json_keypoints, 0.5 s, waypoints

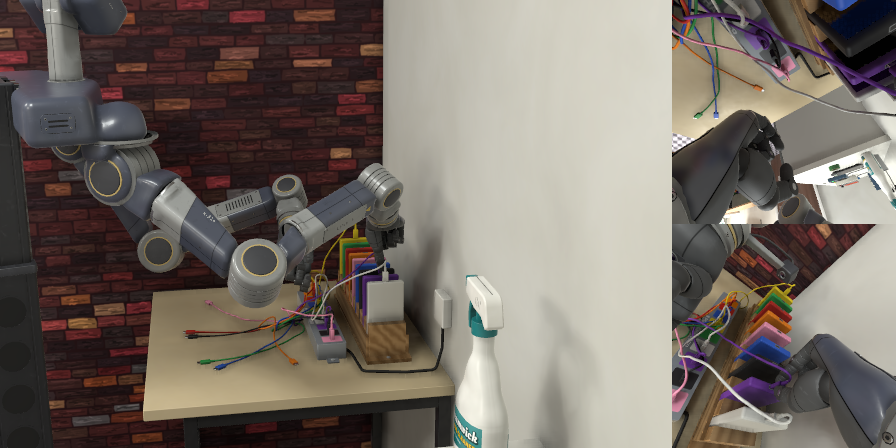R 590 -207 183, 14 7 -99, 45 88 13, 0, tips 12 38 124, 16 54 126, 7 45 63, -10 43 56, -22 41 51. L 433 -203 191, -22 -97 5, 15 2 99, 10, tips 17 -29 106, 17 -65 108, 6 -43 74, -10 -41 66, -22 -39 59. Base. Camera -228 -1751 739, 41 88 -26, 91 -42 -1
{"right": {"points": [573.4, -214.9, 301.8, 585.8, -215.4, 182.0, 594.8, -197.7, 184.5], "thumb": [12.4, 38.4, 124.2], "index": [16.3, 53.8, 126.0], "middle": [6.5, 45.3, 62.9], "ring": [-10.5, 42.6, 55.9], "little": [-22.1, 41.4, 50.8]}, "left": {"points": [459.5, -85.7, 184.9, 435.3, -202.3, 205.9, 431.0, -202.9, 176.6], "thumb": [17.1, -29.4, 106.4], "index": [17.5, -64.6, 107.9], "middle": [6.3, -43.4, 73.8], "ring": [-9.8, -40.7, 65.7], "little": [-21.6, -39.0, 59.1]}, "base": [0.0, 0.0, 0.000]}

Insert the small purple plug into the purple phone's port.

{"right": {"points": [576.0, -219.2, 295.3, 588.0, -217.1, 175.5, 592.7, -197.8, 177.9], "thumb": [18.4, 58.9, 116.2], "index": [20.2, 31.9, 116.1], "middle": [6.5, 45.2, 63.6], "ring": [-10.2, 42.9, 56.0], "little": [-21.7, 41.4, 50.7]}, "left": {"points": [460.1, -85.8, 184.6, 435.9, -202.4, 205.6, 431.6, -203.0, 176.4], "thumb": [17.9, -28.6, 106.1], "index": [17.1, -65.1, 107.9], "middle": [6.3, -43.2, 73.5], "ring": [-9.8, -40.8, 65.8], "little": [-21.2, -39.1, 58.7]}, "base": [-0.3, -0.2, 0.000]}
